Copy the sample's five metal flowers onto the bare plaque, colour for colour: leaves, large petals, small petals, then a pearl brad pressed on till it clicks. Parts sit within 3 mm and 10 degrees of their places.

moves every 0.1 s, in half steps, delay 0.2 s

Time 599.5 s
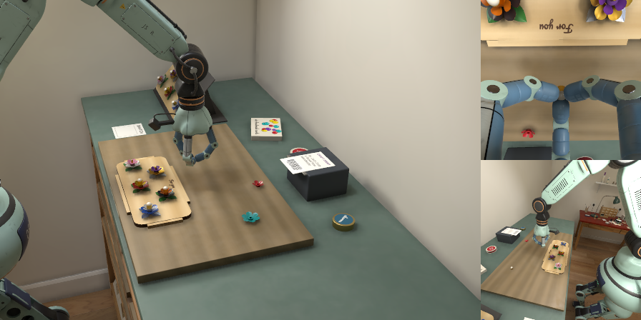C530 R467672550501600500519500598006t500489632i510506632m491505632e403551533

R422508516
R448512511
R474510505
hold
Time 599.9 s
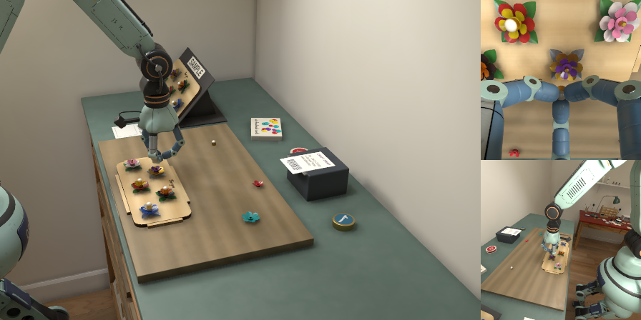C530 R450673554501600500519500598006t500489632i510506632m491505632e394545534

hold
hold
R500512500
R500524500
R500526500
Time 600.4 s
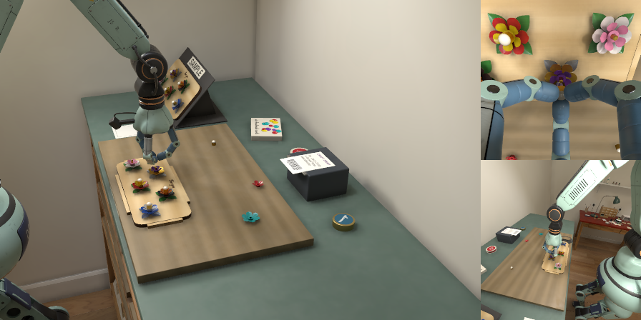C530 R449674554500600500519500598006t500489632i510506632m491505632e394546534

R500518500
R500510500
hold
hold
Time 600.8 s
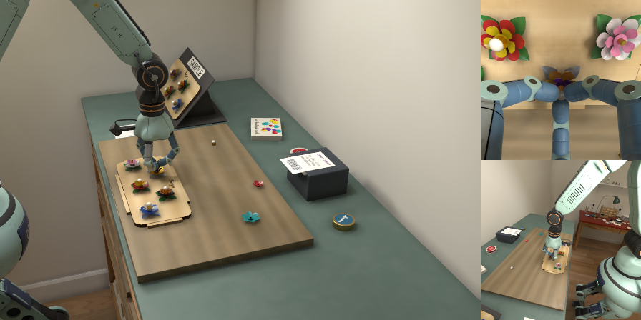C530 R448679554500600500519500598006t500489632i510506632m491505632e397547535

hold
R500504500
R500508500
R500510500
R500512500
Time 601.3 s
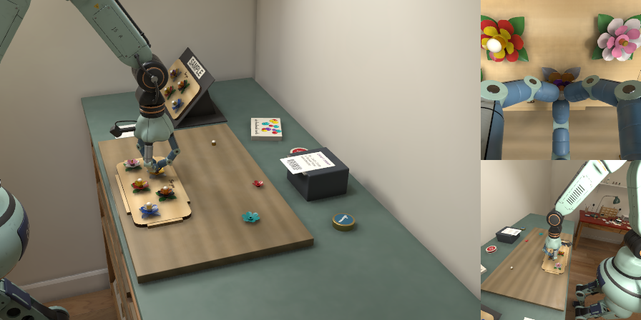C530 R448679554500600500519500598006t500489632i510506632m491505632e398548535

R500514500
R500516500
hold
hold
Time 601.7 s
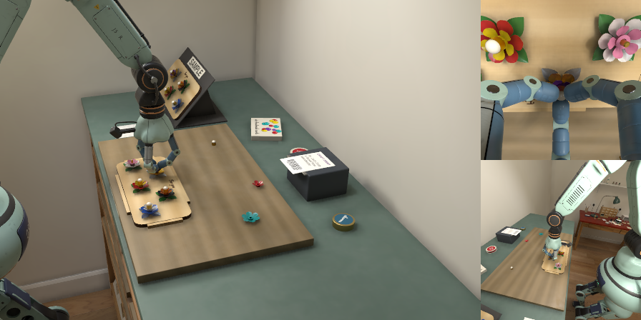C530 R448680554500600500519500598006t500489632i510506632m491505632e398548535

R500510500
R500504500
R500500500
R500498500
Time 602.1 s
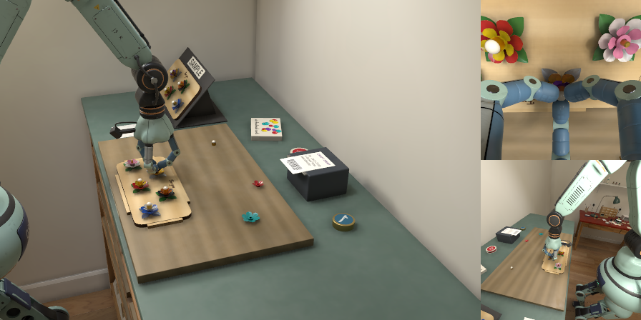C530 R448680554500600500519500598006t500489632i510506632m491505632e398548535

R500494500
R500492500
hold
hold
